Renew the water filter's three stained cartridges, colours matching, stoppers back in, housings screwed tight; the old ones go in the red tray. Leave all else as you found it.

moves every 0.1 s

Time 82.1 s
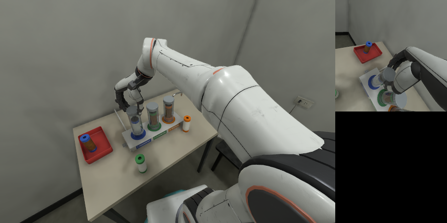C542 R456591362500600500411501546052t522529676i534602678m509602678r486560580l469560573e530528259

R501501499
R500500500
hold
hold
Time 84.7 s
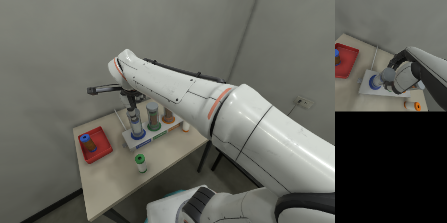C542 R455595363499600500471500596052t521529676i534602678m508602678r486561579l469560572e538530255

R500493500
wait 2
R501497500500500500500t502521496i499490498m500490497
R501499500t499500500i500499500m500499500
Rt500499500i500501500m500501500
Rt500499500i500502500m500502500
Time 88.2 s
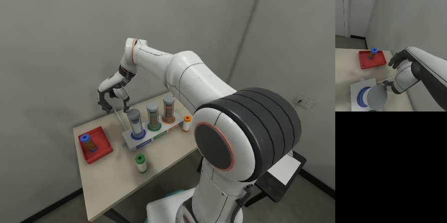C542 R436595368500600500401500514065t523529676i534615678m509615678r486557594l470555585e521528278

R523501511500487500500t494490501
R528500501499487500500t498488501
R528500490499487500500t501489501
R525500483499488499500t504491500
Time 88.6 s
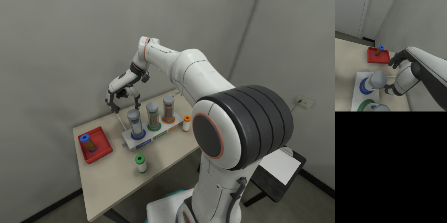C542 R446595369499600501400499493075t514518676i534615678m509615678r486557594l470555585e521529281

R515500486499493499500t506495500
Rt507499500
Rt506501501
Rt505503501
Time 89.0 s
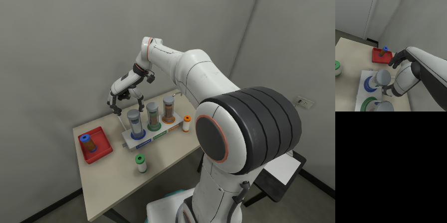C542 R450595366500600500401500487081t520512677i534615678m509615678r486557594l470555585e521528280

Rt504505501
Rt504506500
R502501494500504500500t504507500
R505502487500509500500t504508500
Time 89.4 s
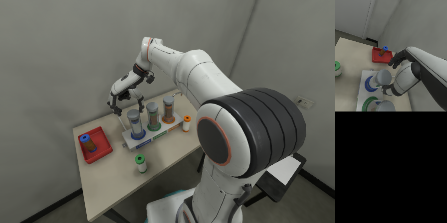C542 R451595365500600500401500489080t521513677i534615678m509615678r486557594l470555585e522528279

R509503488500509500500t504509500
R514504495t504510500
R512503500
R506501500t499502500
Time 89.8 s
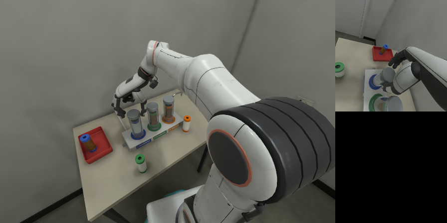C542 R455597363500600500400500497071t525522677i534615678m509615678r486557594l470555585e524528273

Rt497497500
hold
R501499500t498500500i500499500m500499500
Rt499505500i500495500m500495500
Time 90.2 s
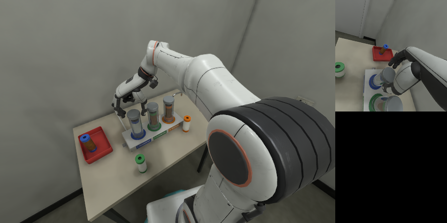C542 R455597363500600500400500497072t522520677i534614678m509615678r486557594l470555585e524528273

hold
Rt500504500i500495500m500495500
Rt500504500i500494500m500495500
Rt500504500i500494500m500495500
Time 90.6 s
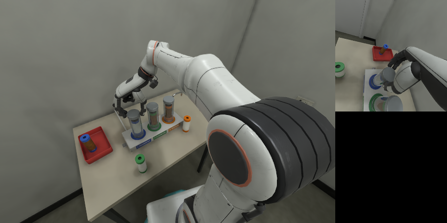C542 R455597363500600500400500497059t521526677i534606678m509607678r486557594l470555585e524528273

Rt500504500i500494500m500495500
Rt500499500i500494500m500495501
Ri500499499m500495500
Rt500510498i499494499m500497499r500500499l500500499
Rt502527494i498488497m500491496r500500496l500501497
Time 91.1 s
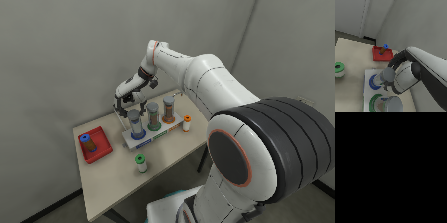C542 R455597363500600500400500497054t521527677i534603678m509603678r486557594l470555584e524528273

Rt503540489i498481495m499484494l501500496
R501499500500501500500t503540489i498479495m499483494r500500496l501501496
R501499500500508500500t504540489m499482494r500500496l501501496
R501499500500519500500i497479495r500500496l501501496
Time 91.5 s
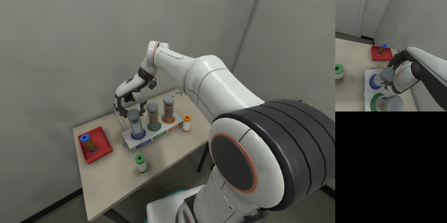C542 R455597363501600499400501506051t521529676i535602678m508602677r486557588l470557579e525528271

R501499500501527500500r500501496l500501497
R501499500501531500500r500501496l500501497
R501499500501532500500
R501499500501529500500r499501496l500501497
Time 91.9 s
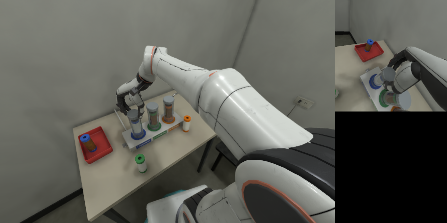C542 R455597363501600499410501544051t522529676i534602678m508602677r486558584l470558575e530528260

R501499499501527500500
R501499499501526500500
R500500499501526500500r500502498l500501499
R500500500501525500500
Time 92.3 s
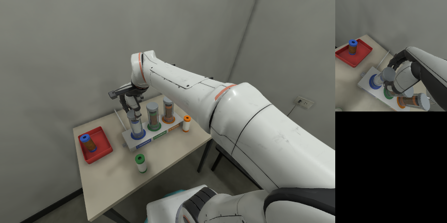C542 R455597363500600499435500576051t521529676i534602678m508602677r486559581l469559573e535530254

R500500500500525500500
R500500500500526499500r499502499
R500500500500527499500
R500499500501529499500
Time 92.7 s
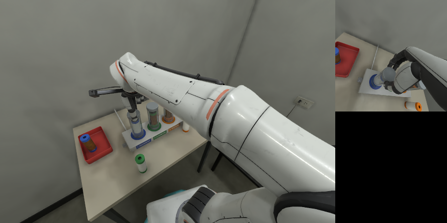C542 R455597363500600499469501595051t520529676i534602678m508602677r485561579l469560572e538530255

R501500500500532499500
R501500500500534499500
R501499500500529499500
R502499500500522499500t512540489
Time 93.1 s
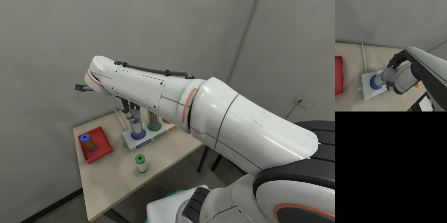C542 R455597363499600500513500599050t511530676i536600678m509604677r485561579l469560572e535528261

R503499500499521499500t517539489m499480493
R504499500499521499500t522539489
R502499499500496500500t526539489m498478493
Rt526540489i495481495m499481494
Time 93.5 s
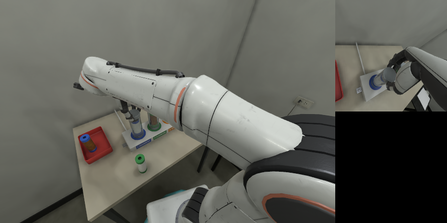C542 R455597363499600501525499597049t510530675i535601678m508602677r485561579l469560572e533528264

R499499500
hold
hold
R497499501499502500500t515527495i497486497m500489497
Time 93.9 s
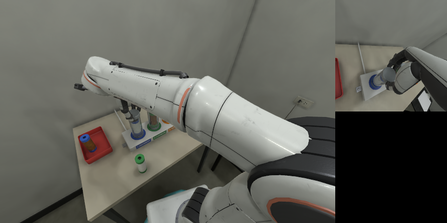C542 R455597363499600501520499598050t513530676i535602678m508602677r485561579l469560572e533528263

R497498501t504506499i499497499m500497499
R497498500499501500500t500499500i500501500m500501500
Rt501499500i500502500m500501500
Rt501499500i500502500m500502500
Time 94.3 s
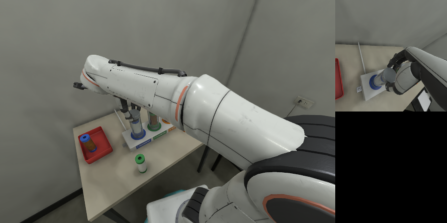C542 R455597363500600500521500598056t512527676i535603678m507604678r485561579l469560572e533528263

R500498500t501499500i500503500m500501500
R500489500499498500500t504494500i500506500m501506500r500499502l500499502
R502479501499495500500t507489500i499511500m501513500r501495505l501497507
R511476506500491500500t507491500i499508500m501511500r500499507l501498504
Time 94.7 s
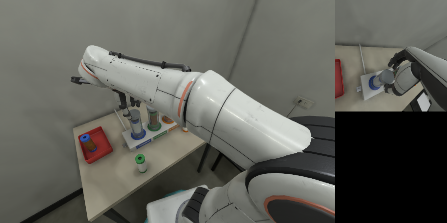C542 R455591363500600500516501599074t518518676i535613678m508615678r486558583l469557577e533528263

R521481512500486500500t504497501i499504500m501504500r500499505l502497505
R527487517500484501500t502501501m500498500l501498504
R530494519500484501500m500498500r500500503l501498504
R531500520500484500500t501501500r500500503
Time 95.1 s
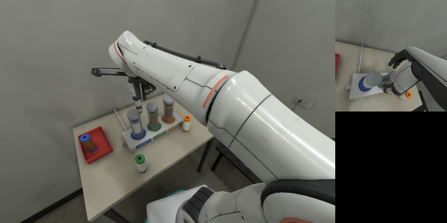C542 R467586371500600499491501600076t521518677i534614678m509615678r486558589l470555582e535529257

R530503519500485500500r500500503l501500502
R524509516501487500500r500500503l500501502
R518512512501489500500r500500503
R511514506501493500500l500501501
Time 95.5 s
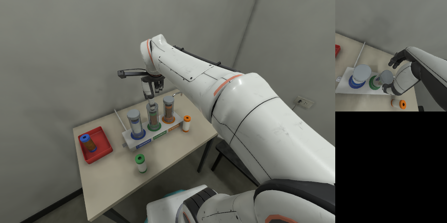C542 R476590377500600499472501596075t521518677i534614678m509615678r486558592l469555584e533529254

R505515501501496501500r500499502
R501512499
R500509499
R500506500
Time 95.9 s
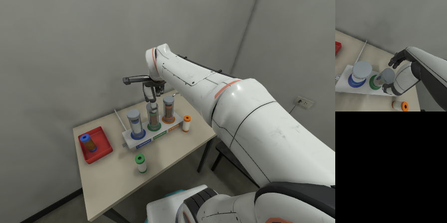C542 R476595377499600499470501595075t521518677i534614678m509615678r486557594l469556584e532529253

R501505500
R501503500
R501502500
hold
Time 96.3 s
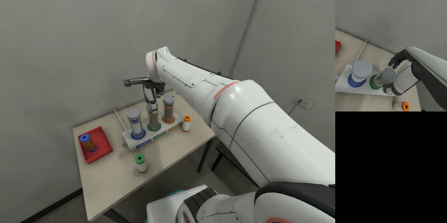C542 R476597377499600499470500595075t521518677i534614678m509615678r486557594l469556584e532529253

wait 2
Rt500505500i500495500m500495500
hold
Rt500505500i500495500m500495500
Rt500504500i500495500m500495500
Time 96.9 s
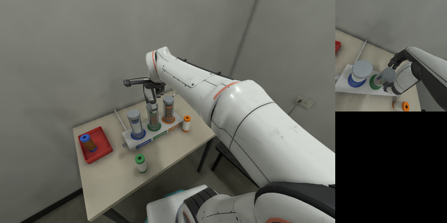C542 R476597377499600499470500595066t521523677i534609678m509610678r486557594l469556584e532529253

Rt500504500i500495500m500495500
Rt500504500i500495500m500495500
Rt500504500i500495500m500495500
Rt500499500i500495500m500495500
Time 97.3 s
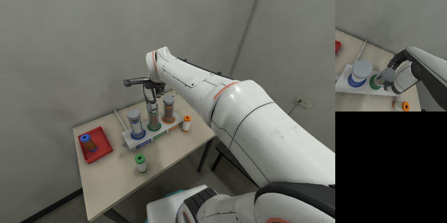C542 R476597377499600499470500595056t521526677i534603678m509604678r486557594l469556584e532529253

Rt500501500i500499500m500499500
Rt501516497i499494499m500494498r500501498l501500498
R500500499t502532493i498487497m500487496r500500496l501501496
Rt503541488i498481495m500482493r500500496
R500500500500494500500t504540489r500500496l501501496
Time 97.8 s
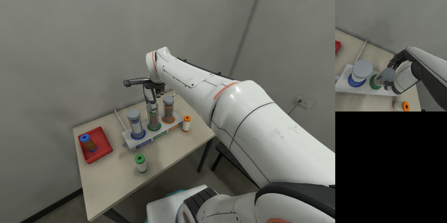C542 R476597377499600499470500595053t521528676i534602678m509603678r486557591l470556581e532530253

R500499500500483500500t504541489i498480496m499480494r500500496l501501497
R500499499499476500500i497480495r500500496l500501497
R500499499500473500500t500540488m500481494r500501496l500501497
R500499500500473501500
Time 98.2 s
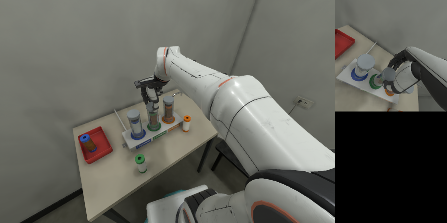C542 R476597377501600499443501582051t525529677i533602678m507602678r486557585l470558577e530529255

R500499499500472501500t498540488r500501496l500501497
R500499499500470500500
R500499500500474500500r499501497l500501497
R500499501499486501500
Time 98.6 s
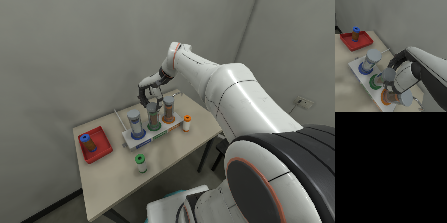C542 R476597377501600500417501555051t522529677i534601678m508602678r486558582l469559574e527528263

Rr499502498
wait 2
R500499500t500523495i499489498m500489497
R500498500t500502500i500499500m500499500r500499500
Rt500499500i500501500m500501500
Rt500499500i500502500m500502500
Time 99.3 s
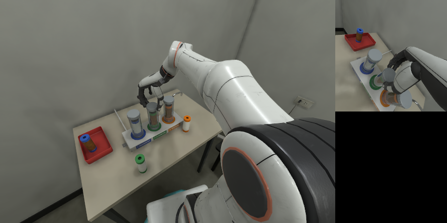C542 R476597377500600499413501549055t522526677i534602678m508603678r486559580l469559572e526528265

Rt500499500i500502500m500502500
R500499500t500499500i500503500m500502500
R495498504t500494500i500507500m500507500r500500504l500499502
R490497509t500491499i500510500m501510500r500499505l501497508
R494498517500503500500t499493499r500502507l500499506
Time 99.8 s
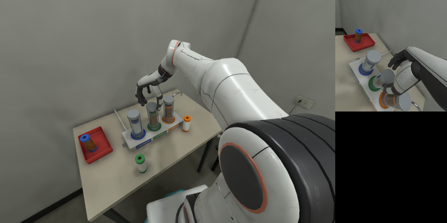C542 R474596379500600499413501549074t523515677i534610678m508611678r486558583l469558575e526528267

R501498525500505500500t499500499r500499508l500499503
R499499528501506500500t498507500r500498507l501498504
R490499526501507500500t499510500r500498505l501498504
R481500519501507500500t500512500r500500503l501499504
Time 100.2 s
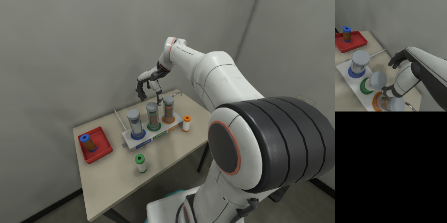C542 R472595390500600499418501557083t517509676i534614678m509615678r486557592l470555582e524528275

R476500511501507500500t504513501
R475499500501507500500t507511501l501500502
R477500490501508501500t508506501
R483500481500508501500t510501501l500500501
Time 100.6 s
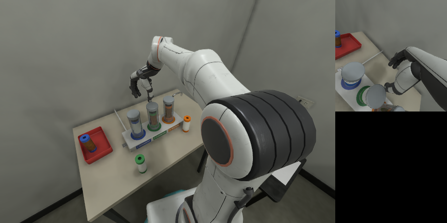C542 R462595391501600499423501564066t517527676i534614678m509615678r486557594l470555584e523528277

R492500475500508501500t509496501
R502500474501507501500t506493501
R511500475501507500500t502490500
R520499480500507500500t499489500
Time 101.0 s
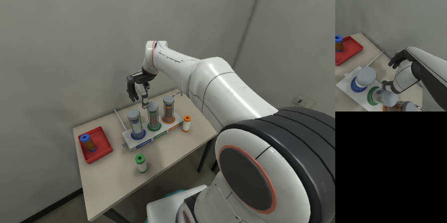C542 R462595382500600499431501572067t528526677i534614678m509615678r486557594l470555585e527528266

R527499488500507500500t496489500
R531499499500506500500t494492500
R530500508500506499500t491494500
R526500517499506499500t490499500
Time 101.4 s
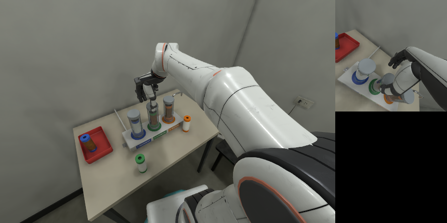C542 R473595380499600500439500579082t527511677i534614678m509615678r486557594l470555585e529528259

R519500524499506499500t491504500
R510500529500506499500t494507500
R500500529501506499500t497510500
R489500524501507500500t501511500
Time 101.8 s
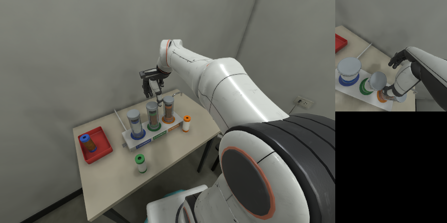C542 R477595391500600499446501584082t515511676i534614678m509615678r486557594l470555585e526528267

R482500517501507500500t504511500
R477499508501507500500t507508500
R476499499500507500500t510504500
R478500488500507500500t511499501
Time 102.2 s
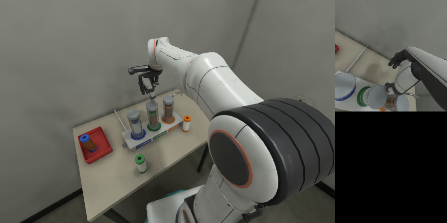C542 R469594395500600499455501589066t516527675i534614678m509615678r486557594l470555585e524528272

R484500480501508500500t510494501
R493500475501508501500t506491501
R501500475500506501500t503488501
R504500483500504500500t499488501
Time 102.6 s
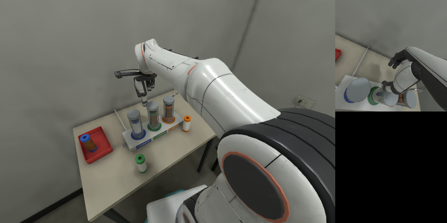C542 R464594387499600499464500593069t528524676i534614678m509615678r486557594l470555585e527528266

R503500493t496490501
Rt495493500
Rt494494500
Rt493496500
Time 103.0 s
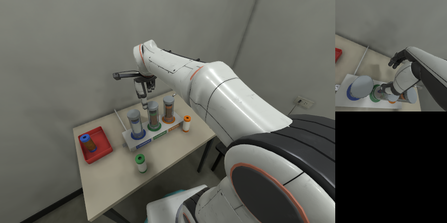C542 R465594385500600500466500594077t527516677i534614678m509615678r486557594l470555585e528528264

Rt493498500
Rt493500499
R509499495500502500500t492501499
R519499488500505500500t492501499
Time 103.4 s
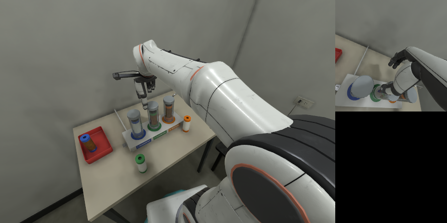C542 R466595384500600499468501595077t525516677i534614678m509615678r486557594l470555585e529528263

R528498488500507500500t491501499
R532498495500508499500t490503499
R531498506500508499500t491506500
R528498515500508499500t494508500
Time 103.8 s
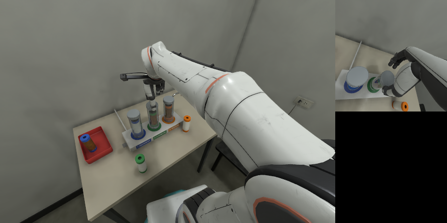C542 R477594382499600500480500598082t517511676i534614678m509615678r486557594l470555585e531529257

R524498511500506499500t498509500
R519497501t502509500
R507497490t504504500
R493499484t505499500
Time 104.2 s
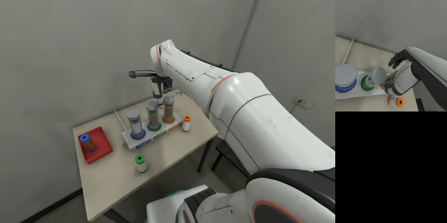C542 R484593383499600500485500599072t517521676i534614678m509615678r486557594l470555585e531529254

R483502484t505498501
R479505487
R484505492499509500500t501499500
R494502497499522501500
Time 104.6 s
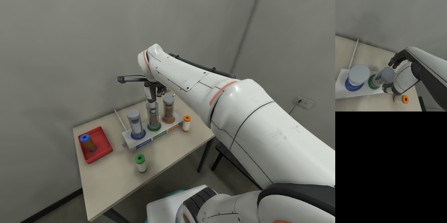C542 R477595377500600500487500599074t521519677i534614678m509615678r486557594l470555585e533529254

R499500499500529501500
R500499500500526500500
R500499501500514499500
hold
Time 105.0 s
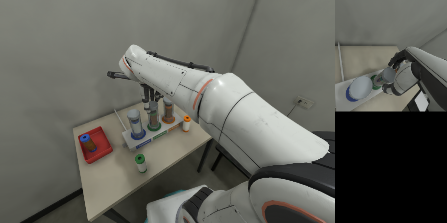C542 R476595377499600500523500597075t521518676i534614678m509615678r486557594l470555585e533529259

hold
hold
R501500500499515500500
R501500500499530500500
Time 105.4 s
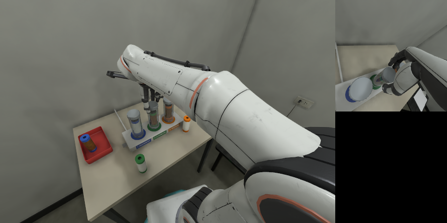C542 R477595377499600500533501594075t521518676i534614678m509615678r486557594l470555585e531528261

R499500500500535500500
R500500500500536499500
R500500500499537499500
R500501500499534499500
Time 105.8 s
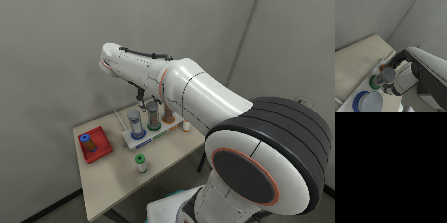C542 R477595377499600501572500569075t521518676i534614678m509615678r486557594l470555585e522528273

R500501500499521499500
hold
hold
hold
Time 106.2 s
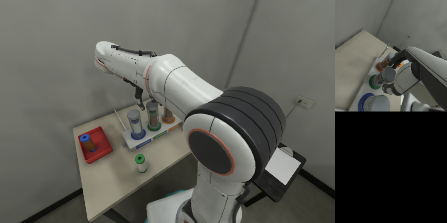C542 R477595377500600500588500548075t521518676i534614678m509615678r486557594l470555585e518529278

Rt500503500i500497500m500497500
Rt500505500i500495500m500495500
Rt500505500i500495500m500495500
Rt500504500i500495500m500495500
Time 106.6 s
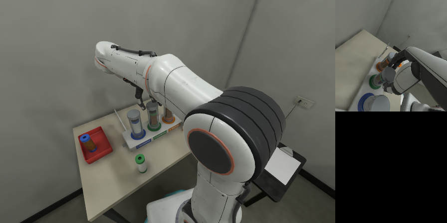C542 R477595377500600500587500549065t521523677i534609678m509610678r486557594l470555585e518529279

Rt500504500i500495500m500495500
Rt500504500i500495500m500495500
Rt500504500i500495500m500495500
Rt500504500i499500500m500499500
